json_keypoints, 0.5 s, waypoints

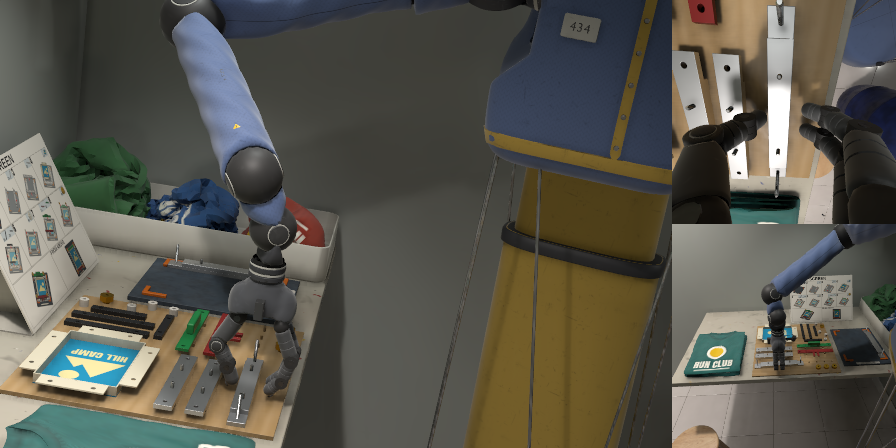R 529 -413 38, 0 0 -100, -31 95 0, 44, tips 0 -34 176, 15 32 177, -15 33 178. Camera 2032 233 803, -90 -33 -28, -38 91 15
{"arm": {"points": [529.5, -413.2, 157.9, 539.3, -443.8, 37.9, 519.6, -382.9, 37.9], "thumb": [0.0, -34.2, 176.4], "index": [15.2, 32.0, 177.5], "middle": [-15.2, 32.5, 177.9]}}

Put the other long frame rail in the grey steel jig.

{"arm": {"points": [532.4, -421.1, 149.6, 539.1, -440.7, 29.6, 525.3, -401.6, 29.6], "thumb": [0.0, -22.4, 175.4], "index": [15.2, 22.1, 177.0], "middle": [-15.2, 22.3, 177.4]}}
